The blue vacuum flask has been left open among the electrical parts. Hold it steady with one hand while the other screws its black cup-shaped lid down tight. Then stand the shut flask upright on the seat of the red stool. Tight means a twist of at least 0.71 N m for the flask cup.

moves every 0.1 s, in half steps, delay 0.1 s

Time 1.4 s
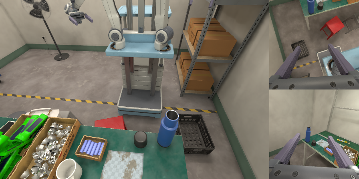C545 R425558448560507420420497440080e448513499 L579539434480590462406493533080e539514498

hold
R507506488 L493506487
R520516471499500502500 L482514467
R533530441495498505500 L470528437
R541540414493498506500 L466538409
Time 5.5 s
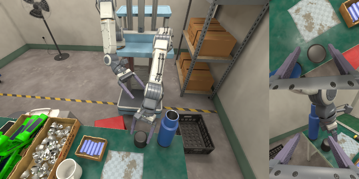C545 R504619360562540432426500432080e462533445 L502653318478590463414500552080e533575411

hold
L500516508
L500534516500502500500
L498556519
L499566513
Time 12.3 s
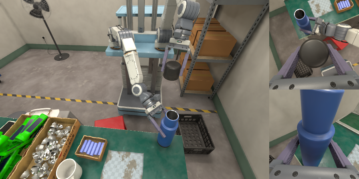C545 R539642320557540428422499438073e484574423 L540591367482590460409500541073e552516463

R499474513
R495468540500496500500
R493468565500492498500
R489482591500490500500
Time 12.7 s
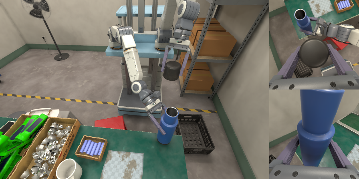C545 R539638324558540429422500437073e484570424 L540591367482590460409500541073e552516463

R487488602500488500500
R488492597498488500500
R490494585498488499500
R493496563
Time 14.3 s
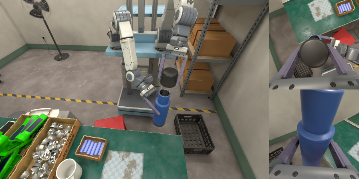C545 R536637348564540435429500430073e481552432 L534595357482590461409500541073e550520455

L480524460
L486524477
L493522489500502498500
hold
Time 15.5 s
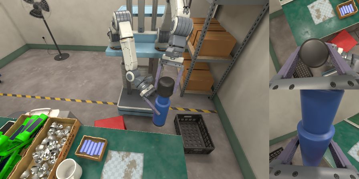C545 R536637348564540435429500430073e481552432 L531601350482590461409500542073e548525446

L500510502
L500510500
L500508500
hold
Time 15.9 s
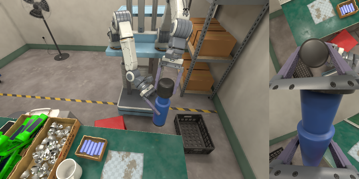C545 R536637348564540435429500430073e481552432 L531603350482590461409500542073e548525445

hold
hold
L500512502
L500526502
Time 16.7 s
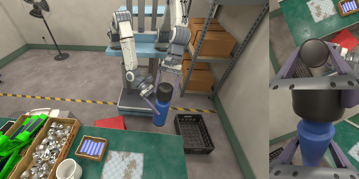C545 R536637348564540435429500430073e481552432 L531610350482590461409500542073e548526443

L500528502
L500520502500502500500
L499512502502518500500
R500496500 L497504503502538500500
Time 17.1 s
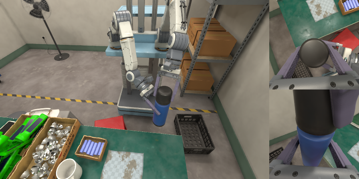C545 R536637349564540435429499430073e481552432 L531615350482590460410500543073e548527442

L495502505502560500500
L494500508500576500500
L494502510500584500500
L494500510500586500500
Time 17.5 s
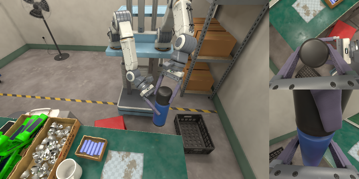C545 R536637348564541435429500430073e482552432 L530615350469590470430500572073e550529438

L494502510500576500500
L496502509500562500500
L498502507500540500500
hold
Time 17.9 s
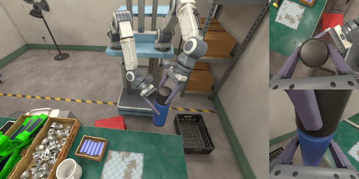C545 R536637348564541435429499430073e482552432 L529615351459590485467501594073e553535432

hold
hold
L500500500502500500510
L500498500501496498500
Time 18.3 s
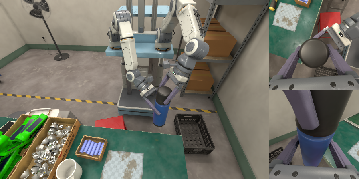C545 R536637348564540435429499430073e482552432 L529615352458590487472501596074e554537430

L502498500504480491500
L506500499509458479500
L508502500517434469500
L510500500522418464500
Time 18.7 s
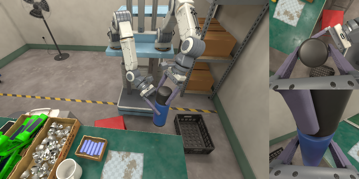C545 R536637348564540435429500430073e481552432 L530616352467593486458499591080e552536431

L511500502527412465500
L509500504530414470500
L508500506529428476500
L506500507523444484460
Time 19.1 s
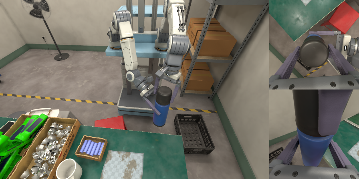C545 R536637348564540435429500430073e481552432 L531616352493599492419499558080e545538430

L503500505514466490460
L501500504507484496460
L500500502504496499490
L500500502502504500490
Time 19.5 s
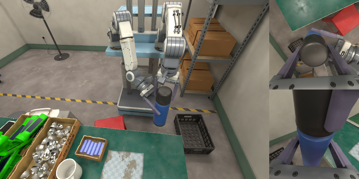C545 R536637349565540435429501430073e481552432 L532616352499600499409500541073e543543425

L500502502502522500490
L501502504501546498500
L501502504501582498500
L500502502501608498500
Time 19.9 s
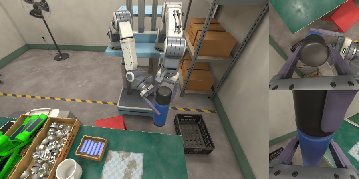C545 R536637349564540435429500430073e481552432 L532616352499600499417500556073e543543425

L500502502501624498500
L500504502501630498500
L500502502500632498500
L500502502500632498500
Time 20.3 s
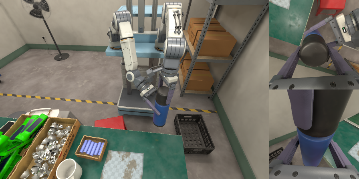C545 R536637348564540435429500430073e481553432 L532616353499600500476500597073e543543425

L500502500500630498500
L500502500500630498500
L500502500500632498500
L500502500498632499500
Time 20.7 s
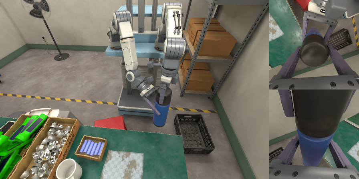C545 R536637348564540434429499430073e482552432 L532616353500600501552500585073e543544425

L500502500498632500500
L500502500498630500500
L500502498498632500500
L498502499499632502500
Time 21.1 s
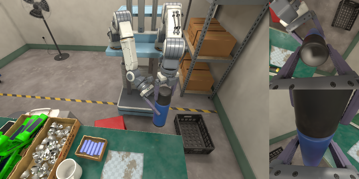C545 R536637348564541434429499430073e482552432 L532616353501600500597499523073e542544425

L498502499500632502500
L498502500500630502500
L498502500500630502500
L496502501499632502500
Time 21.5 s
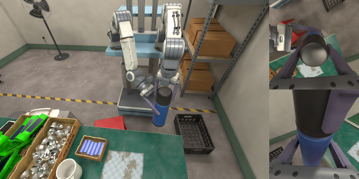C545 R536637348564541434429499430073e482552432 L532617353501600500584499446073e542544424

L496502501500632502500
L496502501500632502500
L496502501503632503500
L499502502503632503500
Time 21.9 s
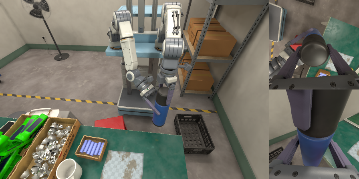C545 R535637349564541435429499430073e481552432 L532617352501600499521499402073e542543425

L499502502502632501500
L497502505502628501500
L497502505502614501500
L497502503502596501500
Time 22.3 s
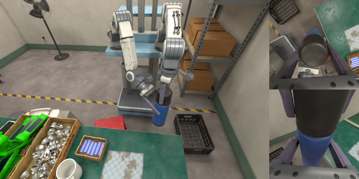C545 R536637349564540435429500430073e481552432 L532617352500600499446499416073e542543425

L499502504502574501500
L499502504502558500500
L499502504502544500500
L499502504502534500500
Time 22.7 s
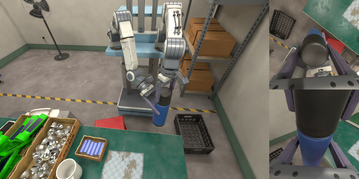C545 R535637348563540433427500431073e482552432 L532617352499600499416499446073e543543425

L499502504504522499500
L500502502
hold
hold
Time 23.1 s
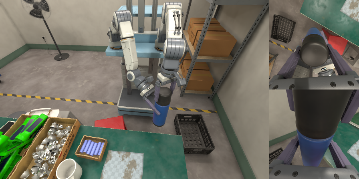C545 R536637348563540433427500431072e482552432 L532617352499600500411499455072e543543425

L500502502500512498500
L500502502500518498500
L502502501500520498500
L502500501501520498500
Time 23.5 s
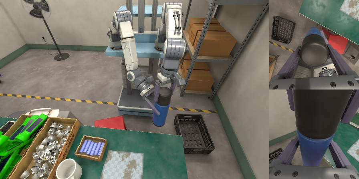C545 R535637348562540433427500432072e482552432 L532617352499600500409499459072e543543425

hold
hold
hold
L502500501500508498510
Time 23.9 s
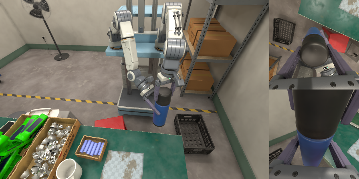C545 R536637348562540433427500432072e482552432 L532617353499600500407499463072e543544425

L502494501
L500470500
L500440500
L502406500496500499500
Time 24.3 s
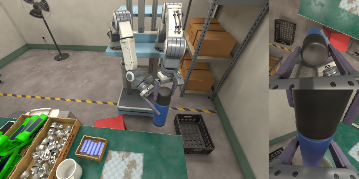C545 R536637348564540435429500430072e481552432 L532615353499600500406499466080e543543425

R497496503 L507390502489500498500
R487488505 L515398505477500499500
R469478509 L524420507467500500500
R441478518 L535440510459500500500
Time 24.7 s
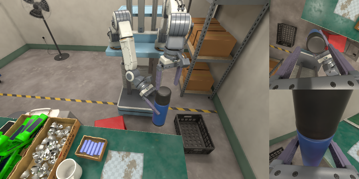C545 R534636349564540435429500430072e481552432 L534597353500600492406497466080e543538429

R414486527 L542452512454500499500
R391494534 L545456516452500499500
R379496537 L547460515452500499500
R374496539 L547460517454500499500
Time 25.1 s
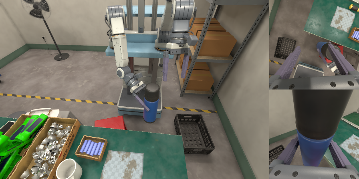C545 R519634353564540435429500430072e473547433 L541589355500594465406488468080e547523448

R374498539500498500500 L547460517454500499500
R374498539 L543460516456500498500
R374498539 L539464515463498499500
R372498539 L537468516471500499500
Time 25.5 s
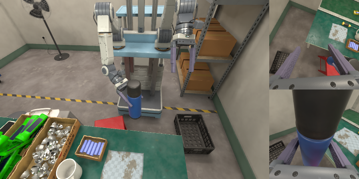C545 R497634360565540435429500429072e459543434 L549582358501581441406481473080e551516466

R372498539 L534472514482500500500
R374502539 L523480511490500500500
R374510541500498500500 L512490505
R375522538
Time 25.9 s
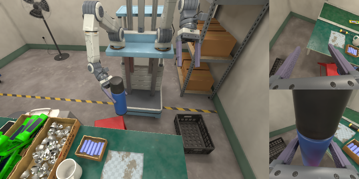C545 R475634367565540435429500429072e444542438 L554577360501573432406478475080e552514474

R379536537
R389556533
R400574530
R420594525
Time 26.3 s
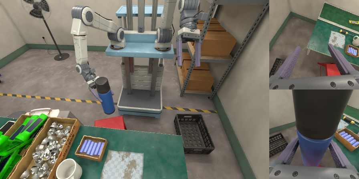C545 R454642373565540436430500428072e428547439 L554577360501573432406478475080e552514475

R437608519500500500500
R460620514
R475624508
R489628505500500500500
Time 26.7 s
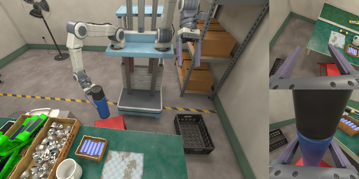C545 R444661376566540436430500428072e416564436 L554577360501573432406478475080e552514475

R494628501
R499630502
R499628502
R499626502
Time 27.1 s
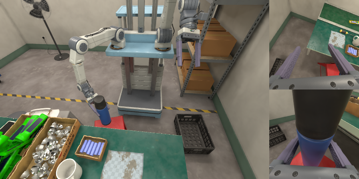C545 R443685376566539436431500428072e412586432 L554577360501573432406478475080e552514475

R498622500
R500606500
R500588502
R500562502
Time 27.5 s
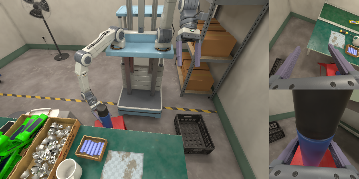C545 R443706376566539436431500428072e412608433 L554577360501573432406478475080e552514475

R499544502
R498522500
hold
hold
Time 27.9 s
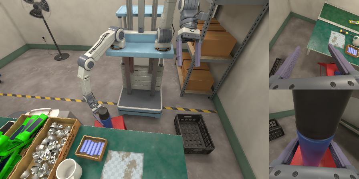C545 R443714377566540436430500428072e413618435 L554577360501573432406478475080e552514475

hold
R500498500
R500502500
R500506500
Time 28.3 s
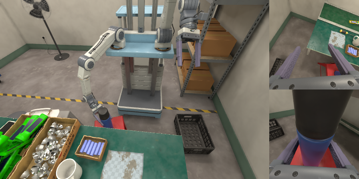C545 R443714376566540436430500428072e413618435 L554577360501573432406478475080e552514475

R500508500
R500508500
R498508500
R498510500
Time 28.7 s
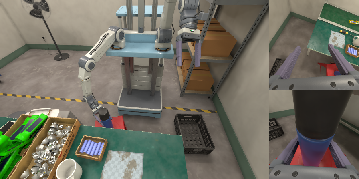C545 R443716376566540436430500428072e414620435 L554577360501573432406478475080e552514475

R498510500
R500498502
hold
hold
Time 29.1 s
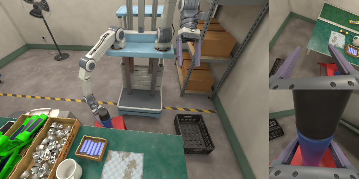C545 R443716376566540436430500428072e414621435 L554577360501573432406478475080e552513475

hold
R500496500
hold
R500498500500500500510
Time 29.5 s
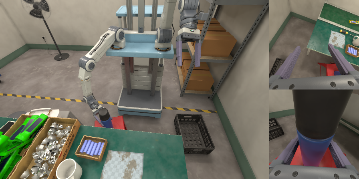C545 R443716376566540436430500428072e414621435 L554577360501573432406478475080e552514475

hold
R499502502
R490496511
R478488522
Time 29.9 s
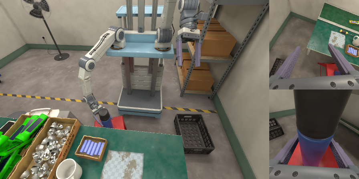C545 R442716376566540436430500428080e414620435 L554577360501573432406478475080e552513475

R465478535
R454472546
R447466552
R443466555
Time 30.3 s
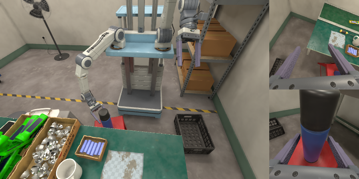C545 R436712383566540436430500428080e409617438 L554577360501573432406478475080e552514475

R447468552
R454470546
R464476538
R472482527
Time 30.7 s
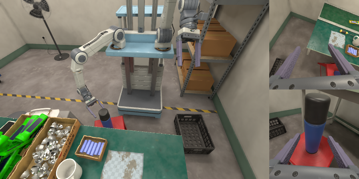C545 R427707391566540436430499428080e400611444 L554577360501573432406478475080e552514475

R483490516
hold
hold
hold
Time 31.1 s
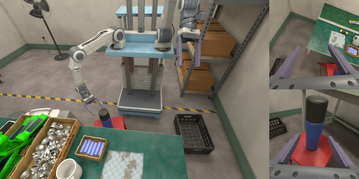C545 R424705394566540436430500428080e397608447 L554577360501573432406478475080e552514475

hold
hold
hold
hold
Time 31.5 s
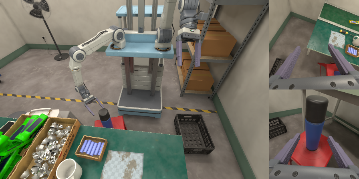C545 R424705394566540436430500428080e397608447 L554577360501573432406478475080e552514475

hold
hold
hold
hold
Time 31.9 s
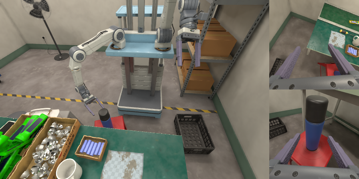C545 R424705394566540436430500428080e397608447 L554577360501573432406478475080e552514475

done
